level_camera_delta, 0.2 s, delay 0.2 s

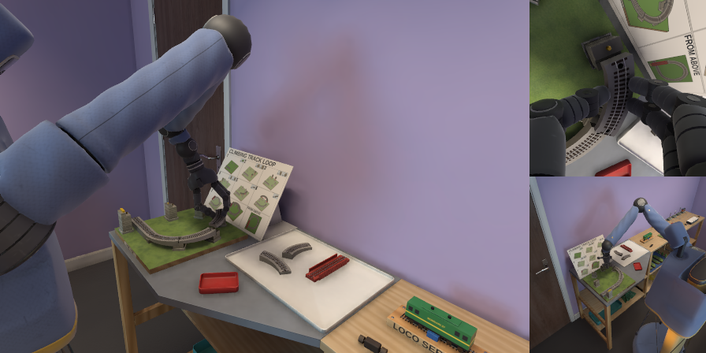R -165 472 1089, 40 92 -1, 92 -40 0, 21, tips 0 -21 175, 15 23 177, -15 22 178. Camera 566, 1 29 96, 100 -2 0

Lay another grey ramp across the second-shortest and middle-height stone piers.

R499502500500500501485t500524490i500474489m500475489
